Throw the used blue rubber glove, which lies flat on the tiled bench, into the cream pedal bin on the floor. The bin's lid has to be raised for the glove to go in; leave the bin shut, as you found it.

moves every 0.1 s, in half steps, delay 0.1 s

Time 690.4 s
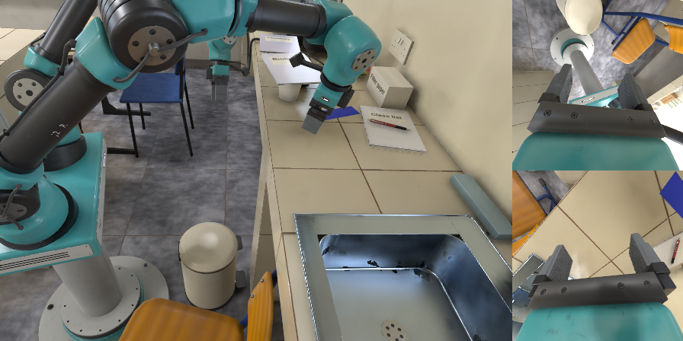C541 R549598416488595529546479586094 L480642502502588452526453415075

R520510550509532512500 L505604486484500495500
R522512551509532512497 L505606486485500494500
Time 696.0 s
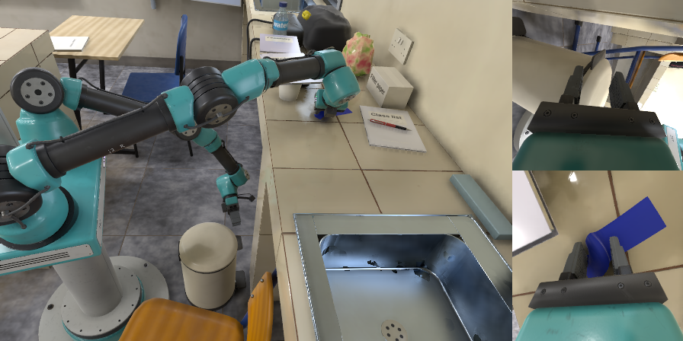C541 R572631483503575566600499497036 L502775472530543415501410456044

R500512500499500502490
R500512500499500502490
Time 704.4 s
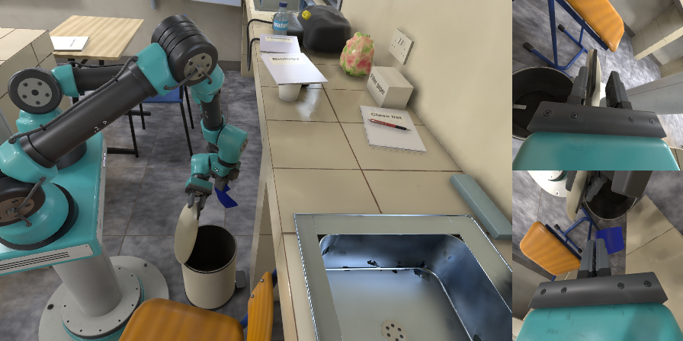C541 R486699447478597487561524576002 L460724448501529404411457487031

R498608496495500504500 L418482486510510480500
R497608498498502503500 L420488487509510484500
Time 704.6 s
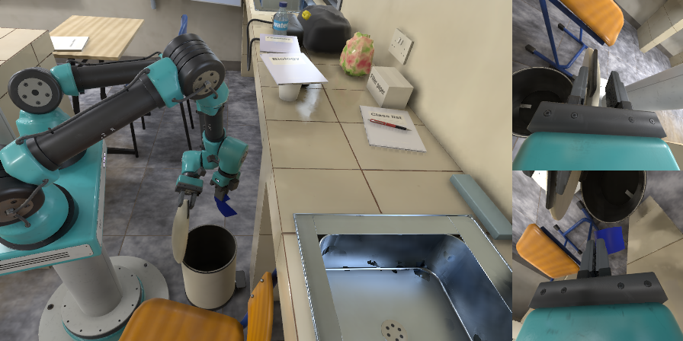C541 R486711447476596485560527575002 L451721446500533406407466488031

R496606502498506503500 L433494490507510488500
R494606505496510505500 L449498492506508492500
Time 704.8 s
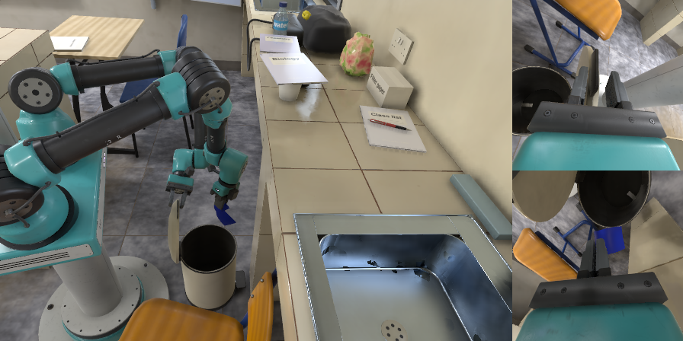C541 R486722447475595485561528574002 L443720445499536407405472490031

R490608507497514508500 L466500495504506495500
R485606506498518506500 L480500497
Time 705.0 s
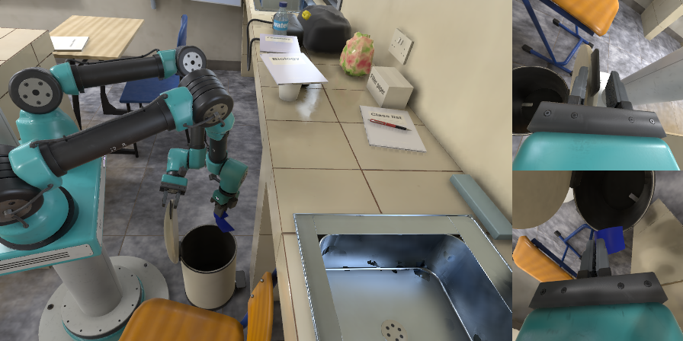C541 R485734447472595484563531571002 L438720444497538408404474492031

R482604507498524506500
R481602506498528509500 L497500500
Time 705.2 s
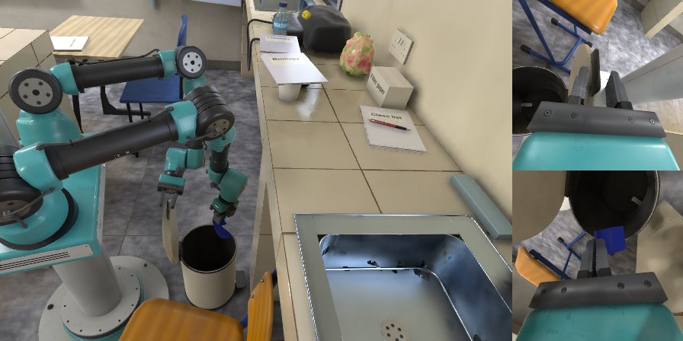C541 R483746448468594486568533566002 L437720444497538408403475493031

R483594502500528507500
R486584502502526504500
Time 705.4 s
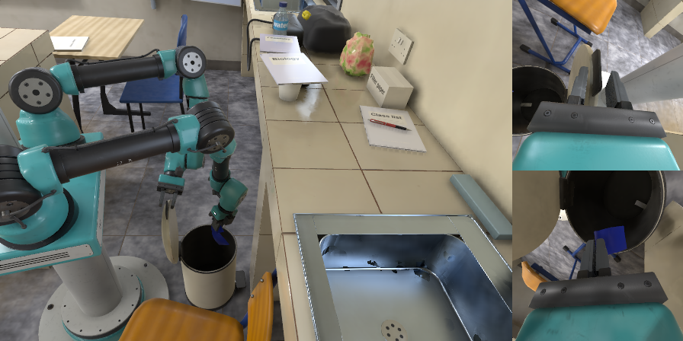C541 R481757448463592489573536558002 L436720444496538408403475493031

R493568502504522501500
R496552502504516501500
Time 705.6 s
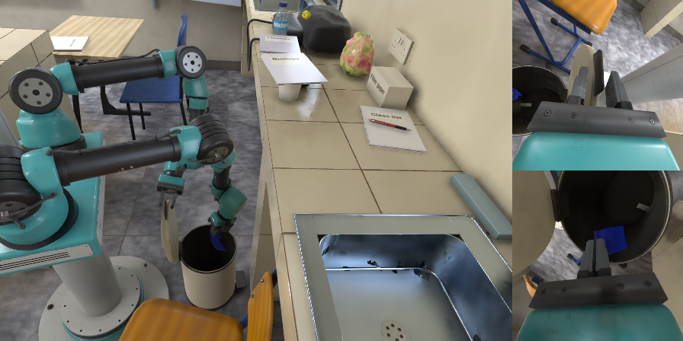C541 R480765449461592493578537551002 L436720444496538408403475493031

R497534500
R500520500501504498500
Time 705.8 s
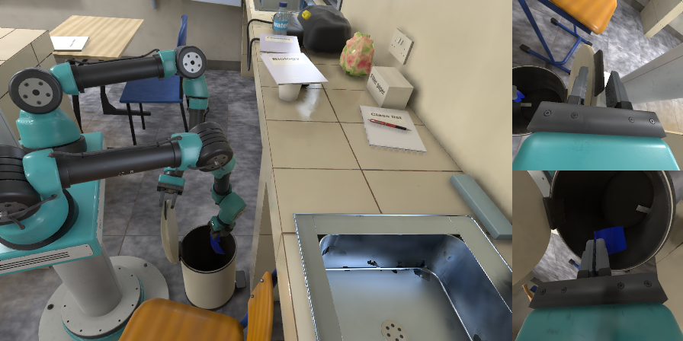C541 R479770449461592496580536548002 L437720444496538408403475493031

R500508500
R500502500500502500500
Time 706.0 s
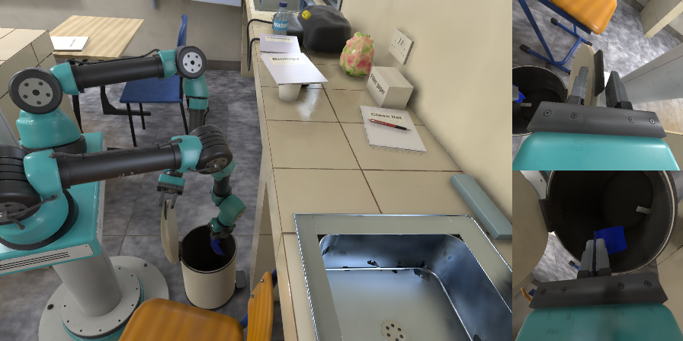C541 R479772449461592497581536547002 L437720444496538408403475493031

hold
hold
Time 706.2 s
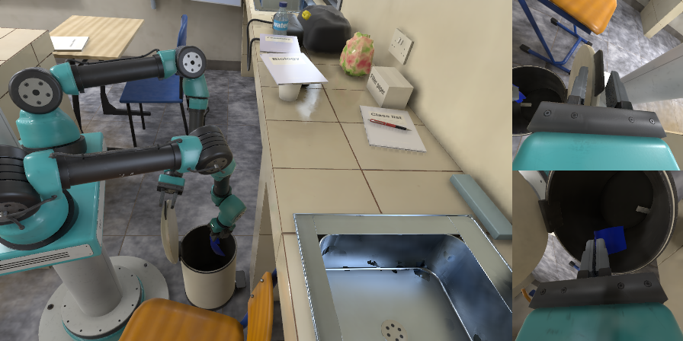C541 R479772449461592497581536546002 L437720444496538408403475493031

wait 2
R500500500500500500540
R500500500500500500540
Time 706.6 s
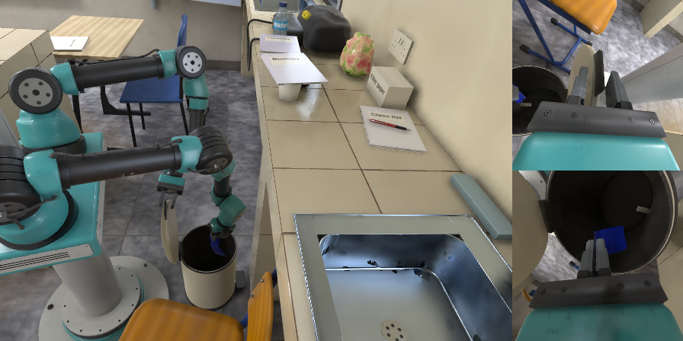C541 R479772449461592497581536547002 L437720444496538408403475493031

R500500500500500500537
hold
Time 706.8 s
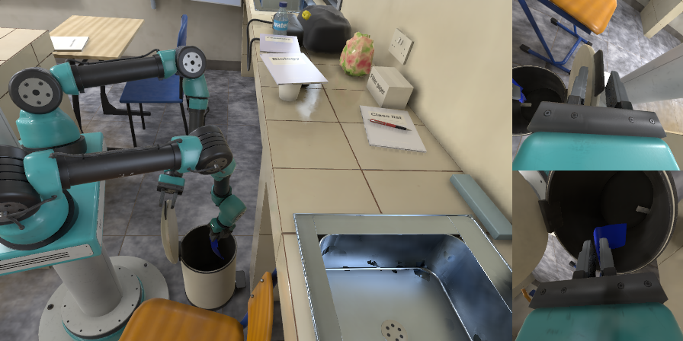C541 R479772449461592497581536547016 L437720444496538408403475493031

hold
hold
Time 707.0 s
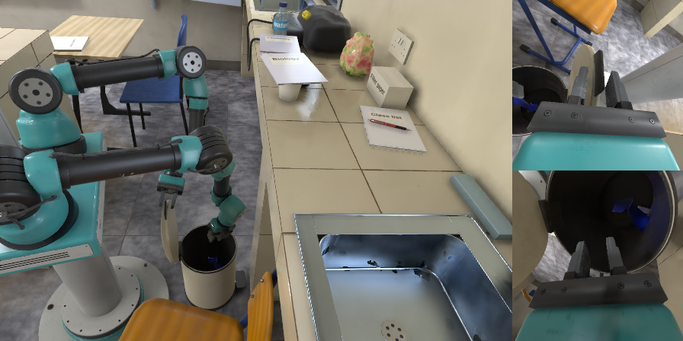C541 R479772449461592497581536547034 L437720444496538408403475493031

hold
hold
